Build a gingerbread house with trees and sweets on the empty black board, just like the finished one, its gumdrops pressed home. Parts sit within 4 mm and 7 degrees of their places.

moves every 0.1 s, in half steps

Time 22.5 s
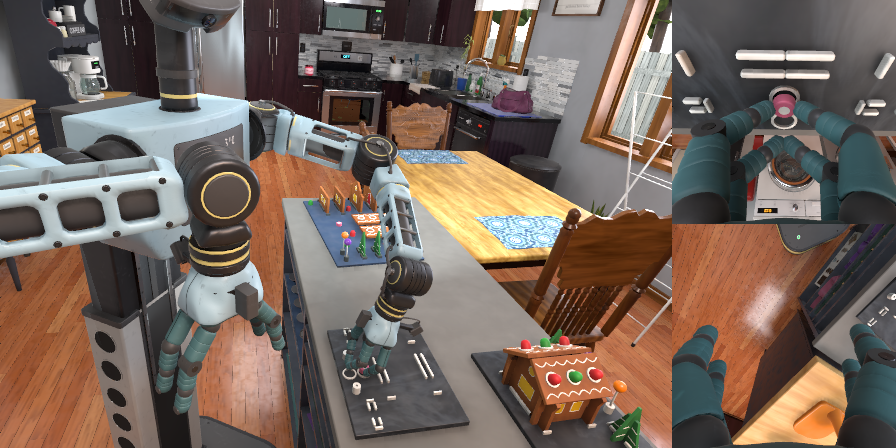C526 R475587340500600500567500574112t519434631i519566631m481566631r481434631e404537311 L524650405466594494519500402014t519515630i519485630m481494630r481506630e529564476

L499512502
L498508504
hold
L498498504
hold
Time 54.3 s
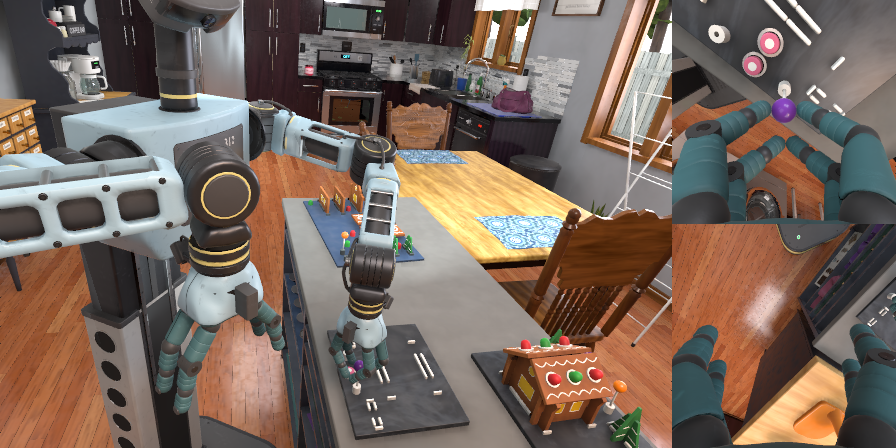C526 R475587340500600500567500574112t519434631i519566631m481566631r481434631e404537311 L521638390497600498578501437023t519519630i519480631m481493630r481511630e527561465

Lt500505500i500495500m500485501r500512501
Lt500501500i500498500m500488501
hold
Lm500497500
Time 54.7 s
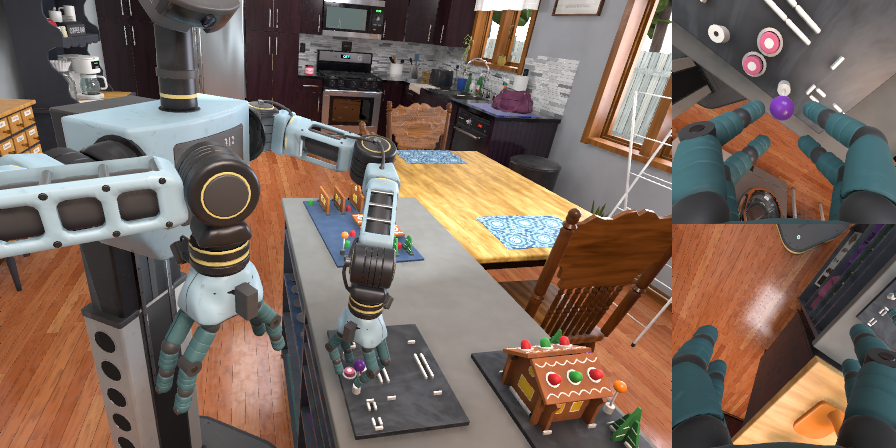C526 R475587340500600500567500574112t519434631i519566631m481566631r481434631e404537311 L521638390497600498578502437032t519524630i519476631m481478631r481522631e527561464

Lr500501500
hold
L499498506m500499500
Lr500501500
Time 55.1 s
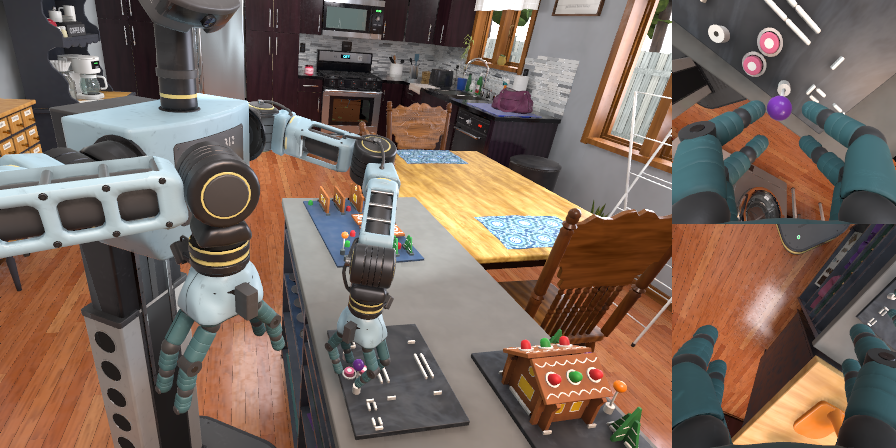C526 R475587340500600500567500574112t519434631i519566631m481566631r481434631e404537311 L521638390497600498578502437031t519523630i519476631m481477631r481523631e527561465

hold
hold
hold
L499478502
L498454506
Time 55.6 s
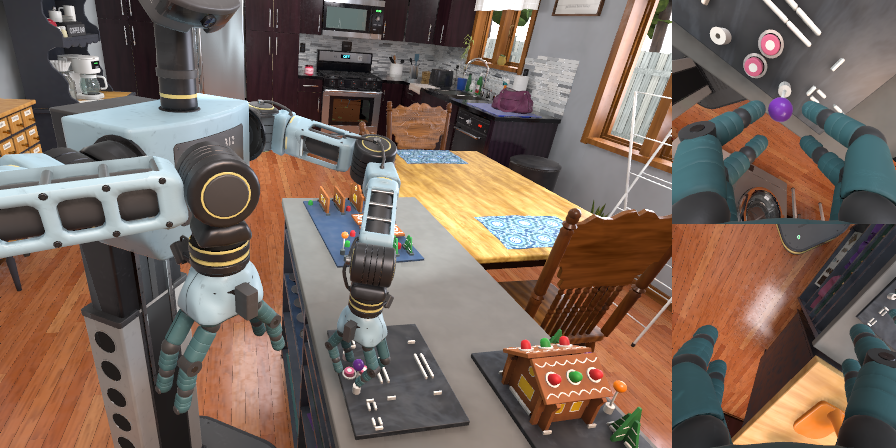C526 R475587339500600500567500574112t519434631i519566631m481566631r481434631e404537311 L521637390497600498578502437031t519523630i519476631m481477631r481524631e527561465

L498434521
L497432547t500501500i500499500m500499500r500501500
L498450584
L497476617
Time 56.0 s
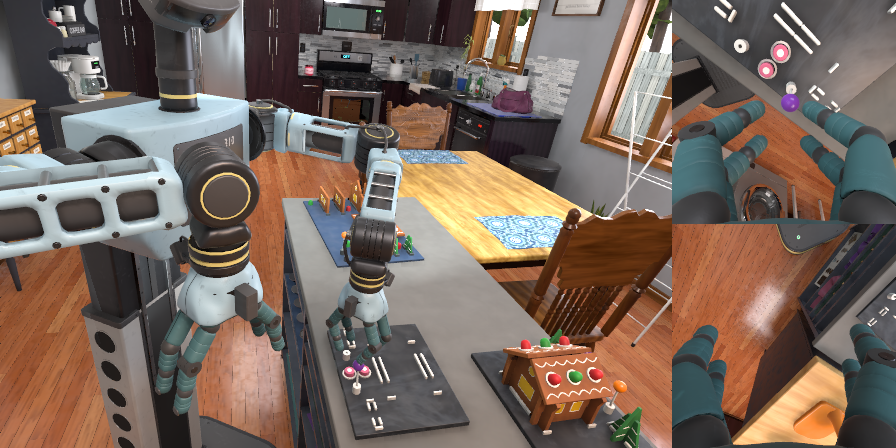C526 R475587339500600500567500574112t519434631i519566631m481566631r481434631e404537311 L521627396497600498578501437032t519524630i519476631m481476631r481524631e529555472

L497494638
L496502649502500501500
L496504651
L494506650
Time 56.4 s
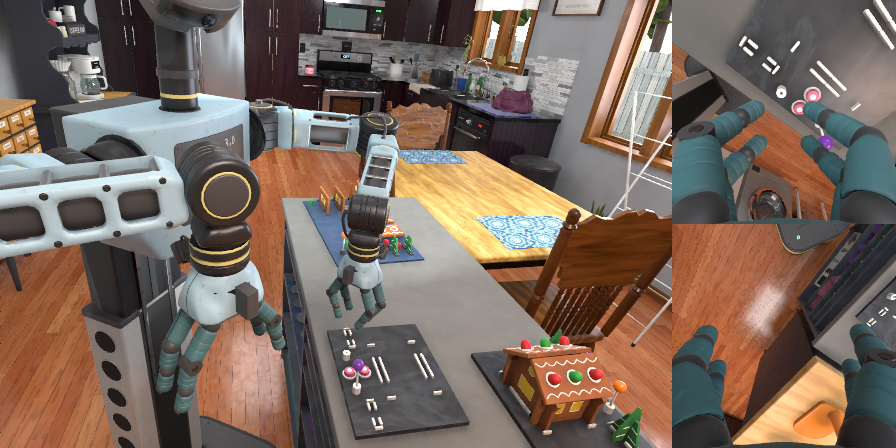C526 R475587340500600500567500574112t519434631i519566631m481566631r481434631e404537311 L521627419498600497578500437033t519524630i519475631m481476631r481524631e530553494

L494508650
L494506650504500500500e453494639
L493506652e437492640
L494506650
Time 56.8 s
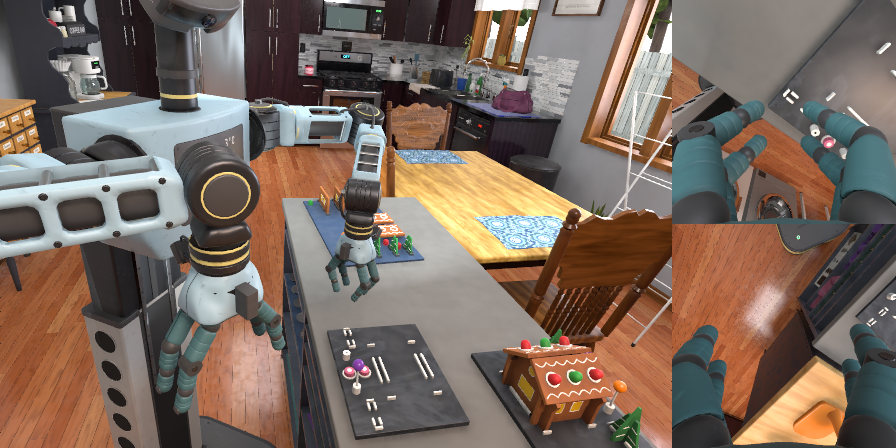C526 R475587340500600500567500574112t519434631i519566631m481566631r481434631e404537311 L520628443498600498578500437033t519524630i519475631m481476631r481524631e523552518

L492506649
L494506650
L494508650503500499500
L494508650
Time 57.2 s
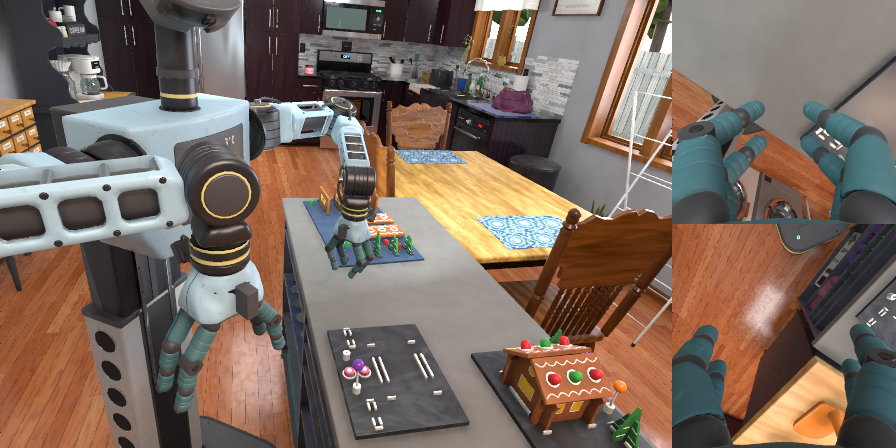C526 R475587340500600500567500574112t519434631i519566631m481566631r481434631e404537311 L520628467498600498578500437033t519524630i519475631m481476631r481524631e504554540

L492508649
L494506650e335512568
L494506650504500500500e340512548
L494506650e347506532
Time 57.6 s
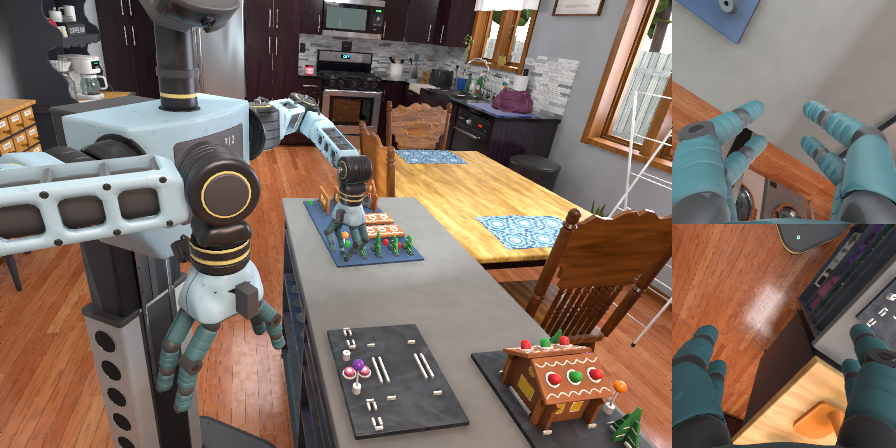C526 R475587340500600500567500574112t519434631i519566631m481566631r481434631e404537311 L519629491499600498578500437033t519524630i519475631m481476631r481524631e478556553

L492506649e358502517
L493506647503500499500e377500503
L492506634e404496495
L494504615e426494494
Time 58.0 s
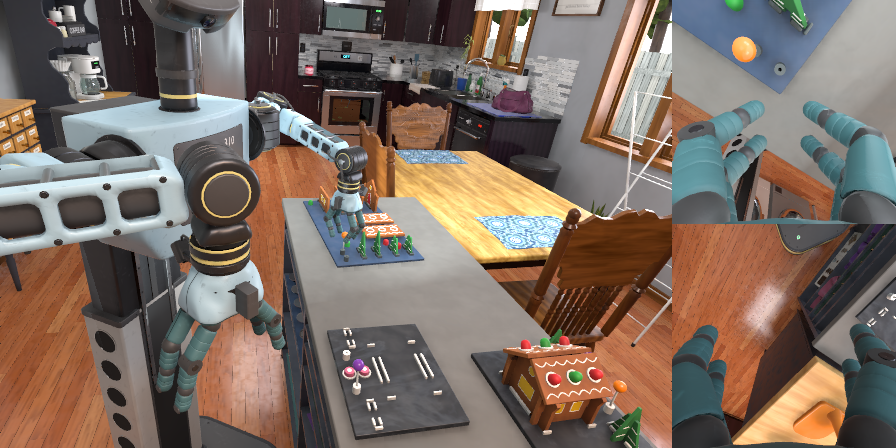C526 R475587340500600500567500574112t519434631i519566631m481566631r481434631e405537311 L518630514499600499578500437033t519524630i519475631m481476631r481524631e457556555

L495504587e452494494
L496502559503500499500e469498495
L498502534
hold
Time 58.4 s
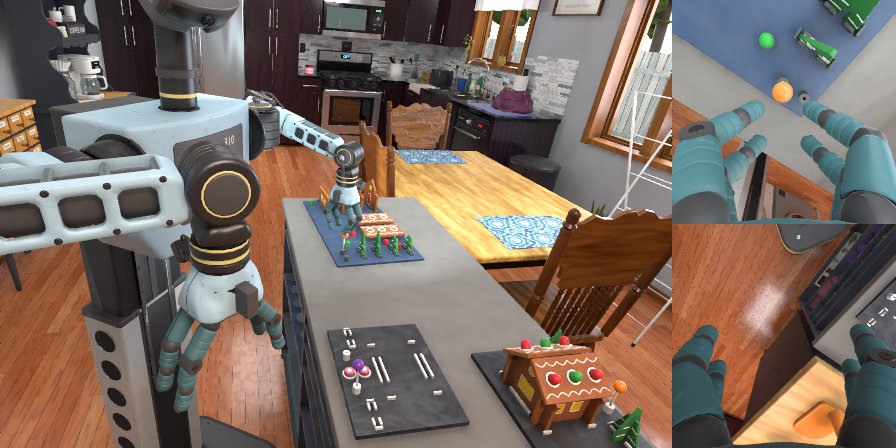C526 R475587340500600500567500574112t519434631i519566631m481566631r481434631e405537311 L518631526499600499577500437033t519524630i519475631m481476631r481524631e450555554

hold
hold
L497498501
hold
L497510501
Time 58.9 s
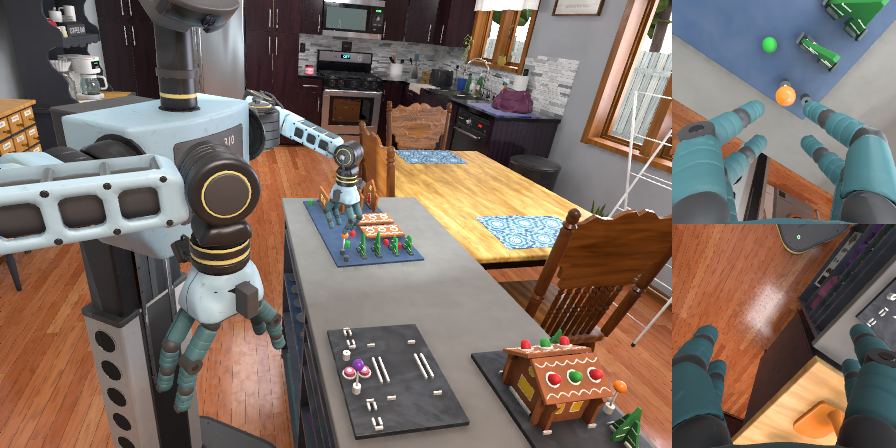C526 R475587340500600500567500574112t519434631i519566631m481566631r481434631e405537311 L518631527500600500578500437033t519524630i519475631m481476631r481524631e450555554

L500530500
L500542500
L500544500501500498500
L500534500
